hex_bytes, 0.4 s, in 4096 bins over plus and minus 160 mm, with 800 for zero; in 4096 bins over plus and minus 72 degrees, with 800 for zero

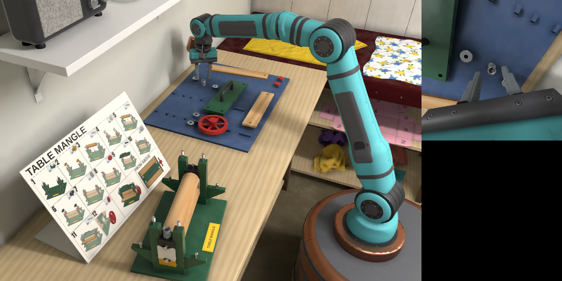R -22 877 1593, 0 100 0, -98 0 -19, 40. Base. Camera 934, 1 61 79, 100 -1 0

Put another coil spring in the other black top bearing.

7FF7FA8C87F4802801A21800800800
